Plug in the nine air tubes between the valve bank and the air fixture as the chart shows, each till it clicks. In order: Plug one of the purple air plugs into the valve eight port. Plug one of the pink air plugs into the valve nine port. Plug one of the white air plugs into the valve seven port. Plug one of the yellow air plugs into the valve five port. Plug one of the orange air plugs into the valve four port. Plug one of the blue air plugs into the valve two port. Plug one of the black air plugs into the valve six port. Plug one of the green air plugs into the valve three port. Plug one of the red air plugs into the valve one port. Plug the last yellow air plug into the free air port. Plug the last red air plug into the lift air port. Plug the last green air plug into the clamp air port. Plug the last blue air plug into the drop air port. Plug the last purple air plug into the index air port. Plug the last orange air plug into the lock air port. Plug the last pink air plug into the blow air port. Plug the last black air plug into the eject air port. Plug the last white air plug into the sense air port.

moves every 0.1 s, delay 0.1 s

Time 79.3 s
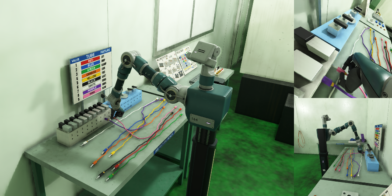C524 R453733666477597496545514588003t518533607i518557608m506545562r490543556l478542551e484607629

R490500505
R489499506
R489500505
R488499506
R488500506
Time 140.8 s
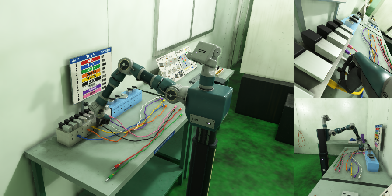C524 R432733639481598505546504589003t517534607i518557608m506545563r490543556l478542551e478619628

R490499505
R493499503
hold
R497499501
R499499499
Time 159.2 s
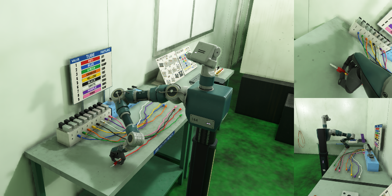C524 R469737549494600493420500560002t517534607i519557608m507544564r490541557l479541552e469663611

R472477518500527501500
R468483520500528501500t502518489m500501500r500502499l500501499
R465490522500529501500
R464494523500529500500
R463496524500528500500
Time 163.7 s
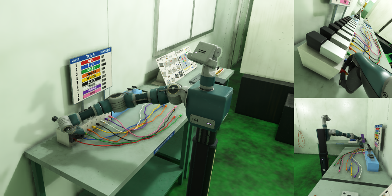C524 R400733592487599510549498587003t515534606i518558608m507545563r490543555l478542551e466664597

hold
R499500502
R502499501
R504499500
R505499499
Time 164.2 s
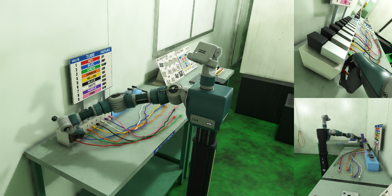C524 R399733592486599510549498587002t515534606i518558608m507545563r490543555l478542551e466664597

R505499499
hold
hold
Rt503513492i502487492
R503500500t501505498i501495498
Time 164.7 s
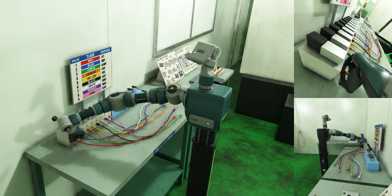C524 R400733592486599510549498587003t516534607i519558608m507545563r490543555l478542551e466664599

Rt499499500i499500500
R502498500t498499500i497501500
R507493497t499498500i499502500
R513487494500501500500t499497501i499503500
R522479490499503500500t500494500i499507499m500499502r500499501l500499501
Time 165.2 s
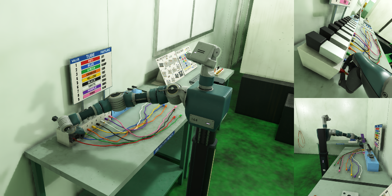C524 R401732591487599510549498587005t515533607i519559609m507545563r490543555l478542551e466663600

R530475487499506500500t501496500m500499505r500499502
R540477489499509499500m500498507r500498506l500499504
R550483493499512499500t502500500m500499507r500499504l501497505
R556489497498512499500m499500506r500498506l501498506
R559494500498512499500r500499505
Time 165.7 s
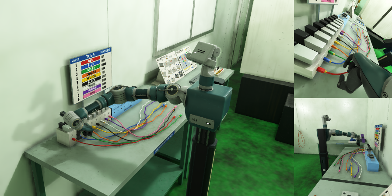C524 R417722585488599510559499581012t516527607i518566608m507543570r490541560l478540554e468656612

R559496501498512498500l500501503
R559497501499512498500m500500501r500500502l500500502
R559497501499512498500r500500501
R559497501498512498500r500500501
R560497501498512498500
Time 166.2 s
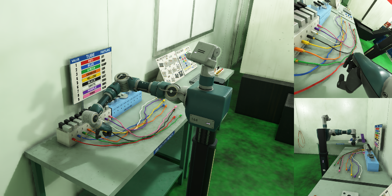C524 R448720585490599511574500567012t517528607i518567608m506543574r490540566l478539559e473642625

R559497501498513498500
R559497502498513498500
R559497502498512499500
R559498501498512499500
R558499501498512498500
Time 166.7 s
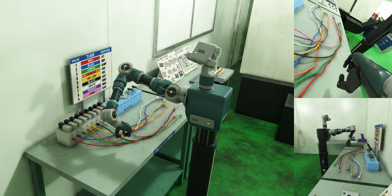C524 R478718585494599509587501550012t517528607i518567608m506543574r490540566l478539560e478628632

R552502501499511498500e507490508
R544504501499509499500
R533505500499507499500
R523504501499505499500
R513502500
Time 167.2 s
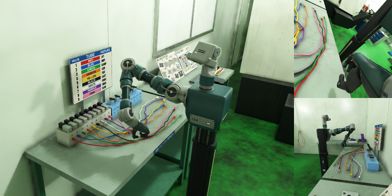C524 R503719585497600509594500534012t517528607i518567608m506543574r490540566l478539560e481623634

hold
hold
hold
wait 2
R500501499
hold
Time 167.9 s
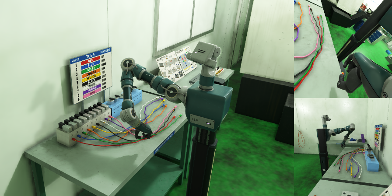C524 R506719585498600508595500532012t517528607i518567608m506543574r490540566l478539560e481623634

hold
hold
B498500500
B493500500
B484500499
B475500499
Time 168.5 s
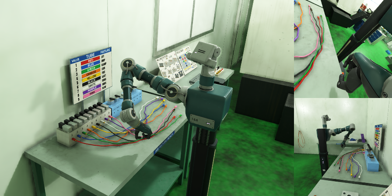C524 R506720586498600508595499532012t517528607i518567608m506543574r490540566l478539560e481623635

B466500499
B459500499
B453500499
B448500498
B443500498
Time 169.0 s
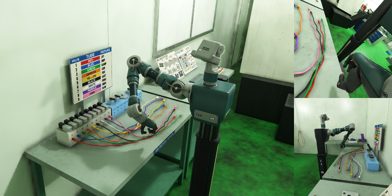C524 R515719602498600508595500532012t517528607i518567608m506543574r490540566l478539560e491623651

B440501498
B437501499
B436500499
B436500499
B437500498
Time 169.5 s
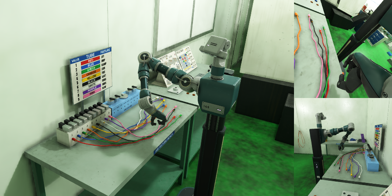C524 R532719630498600508595500531012t517528607i518567608m506543574r490540566l478539560e507623679

B439500498
B442500499
B447500499
B453500499
B459500499
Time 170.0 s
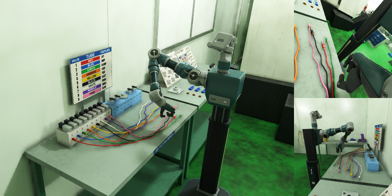C524 R548719658498600508595500531012t517528607i518567608m506543574r490540566l478539560e524623706

B466500499
B474500499
B483500499
B491500500
hold
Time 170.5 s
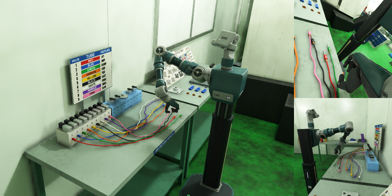C524 R557719672498600508595500530012t517528607i518567608m506543574r490540566l478539560e532623721

hold
hold
hold
hold
R500500511500502501500
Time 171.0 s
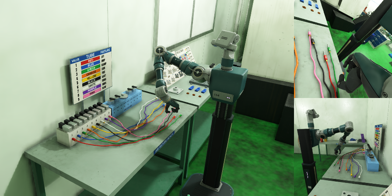C524 R557720672498600508595500530012t517528607i518567608m506543574r490540566l478539560e533623721

R498500522500505501500
R496499536500508502500
R494500546500510503500
R493502554500512503500
R492505558500513503500
